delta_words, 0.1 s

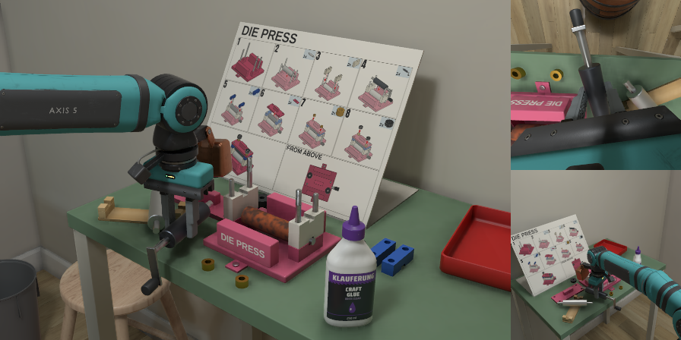R -131 534 954, 0 100 0, -91 0 42, 33. Camera 578, 0 41 91, 100 1 0

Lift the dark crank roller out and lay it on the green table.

R down 22 tipaway 0 close 8
